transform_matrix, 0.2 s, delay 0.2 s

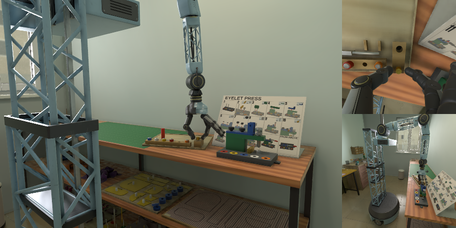R 618 -51 67, 2 -5 -100, 38 -92 5, 29, tips 0 -27 176, 30 125 157, 0 25 178, -30 124 157. Base. Camera -396 -732 332, 76 64 -12, 65 -76 -1
matrix: 0.924 0.382 0.021 0.618 0.383 -0.923 -0.048 -0.051 0.001 0.052 -0.999 0.067; gripper: 0.029; thumb: 0.000 -0.027 0.176; index: 0.030 0.125 0.157; middle: 0.000 0.025 0.178; ring: -0.030 0.124 0.157
base: 0.000 0.000 0.000

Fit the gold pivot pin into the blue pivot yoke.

matrix: 0.924 0.382 0.022 0.618 0.383 -0.923 -0.047 -0.051 0.002 0.052 -0.999 0.066; gripper: 0.013; thumb: 0.000 -0.019 0.176; middle: 0.000 0.017 0.178; ring: -0.030 0.125 0.157
